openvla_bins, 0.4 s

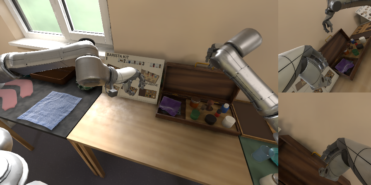R 366 -153 651, 6 51 86, 20 -85 49, 24, tips 16 32 133, 25 73 135, 7 72 135, -11 44 71. L -10 -13 562, 26 55 80, -70 67 -24, 33, tips 15 -26 134, 26 -75 136, 7 -75 135, -11 -43 72. Base. Head 17 41. Camera 639, 0 -75 -66

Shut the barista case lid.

140 110 156 123 134 134 51 128 123 130 128 129 128 128 129 129 128 127 130 128 128 128 128 128 128 82 128 128 128 128 128 128 128 128 128 128 128 128 128 128 128 128 128
